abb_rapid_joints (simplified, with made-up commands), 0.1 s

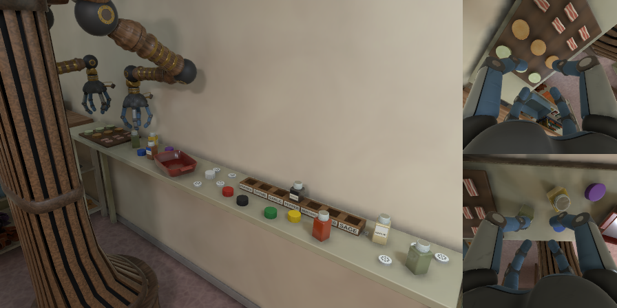R joints 1 61 -96 93 62 -87 -133, 476 207 1002, -1 -2 -100, -67 -74 2, 61, tips 0 -40 179, 40 0 178, 0 41 179, -40 0 178. L joints -75 -55 81 116 54 -97 101, 441 560 1035, 0 0 -100, 0 -100 0, 75, tips 0 47 179, 47 0 179, 0 -47 179, -47 0 179. Torso joints 574. Base. Camera -476 -1263 1531, 71 59 -39, 64 -77 1
T_ROB_R: MoveAbsJ [0.6,61.2,-95.6,92.7,61.5,-87.2,-133.1], v10, fine, tool0;
T_ROB_R: g_MoveTo 61.2;
T_ROB_R: Set_thumb [0.0,-40.1,178.6];
T_ROB_R: Set_index [39.9,-0.1,178.4];
T_ROB_R: Set_middle [0.0,40.7,178.6];
T_ROB_R: Set_ring [-40.3,-0.2,178.4];
T_ROB_L: MoveAbsJ [-74.7,-54.8,81.1,115.7,54.4,-97.3,100.6], v10, fine, tool0;
T_ROB_L: g_MoveTo 74.8;
T_ROB_L: Set_thumb [0.0,47.1,179.1];
T_ROB_L: Set_index [47.1,0.0,179.1];
T_ROB_L: Set_middle [0.0,-47.3,179.1];
T_ROB_L: Set_ring [-47.1,0.0,179.1];
Set_torso [573.8];
Set_base [0.0,0.0,0.0];

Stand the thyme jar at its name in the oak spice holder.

T_ROB_R: MoveAbsJ [-4.1,62.0,-94.1,88.4,62.0,-85.5,-137.9], v300, fine, tool0;
T_ROB_R: g_MoveTo 61.3;
T_ROB_R: Set_thumb [0.0,-40.2,178.6];
T_ROB_R: Set_index [40.1,-0.1,178.4];
T_ROB_R: Set_middle [0.0,40.8,178.6];
T_ROB_R: Set_ring [-40.4,-0.2,178.4];
T_ROB_L: MoveAbsJ [-74.7,-54.8,81.0,115.8,54.4,-97.4,100.7], v10, fine, tool0;
T_ROB_L: Set_thumb [0.0,47.2,179.1];
T_ROB_L: Set_index [47.2,0.0,179.0];
T_ROB_L: Set_middle [0.0,-47.4,179.1];
T_ROB_L: Set_ring [-47.2,0.0,179.0];
Set_base [0.0,0.1,0.0];
